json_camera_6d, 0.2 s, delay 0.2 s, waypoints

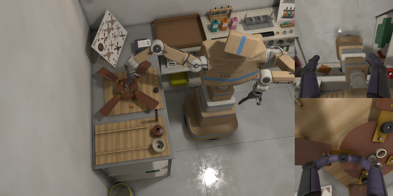R -120 -146 1960, 6 45 89, -55 76 -35, 16, tips 0 -18 130, 0 15 130. L 744 28 1734, 7 45 89, -99 13 1, 126, tips 0 75 146, 0 -74 147. Base. Camera 1754, -7 -45 -89
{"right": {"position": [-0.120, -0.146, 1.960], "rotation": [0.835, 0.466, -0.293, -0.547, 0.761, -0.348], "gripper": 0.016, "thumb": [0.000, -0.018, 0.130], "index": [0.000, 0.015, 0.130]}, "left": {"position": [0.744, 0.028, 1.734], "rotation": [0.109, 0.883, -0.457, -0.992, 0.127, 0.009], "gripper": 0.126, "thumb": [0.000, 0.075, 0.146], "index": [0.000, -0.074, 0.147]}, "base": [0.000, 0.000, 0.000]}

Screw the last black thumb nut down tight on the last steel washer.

{"right": {"position": [-0.121, -0.146, 1.960], "rotation": [0.457, 0.777, -0.433, -0.887, 0.435, -0.155], "gripper": 0.002, "thumb": [0.000, -0.010, 0.126], "index": [0.000, 0.003, 0.124]}, "left": {"position": [0.744, 0.028, 1.734], "rotation": [0.110, 0.882, -0.458, -0.992, 0.127, 0.007], "gripper": 0.126, "thumb": [0.000, 0.075, 0.146], "index": [0.000, -0.074, 0.147]}, "base": [0.000, 0.000, 0.000]}
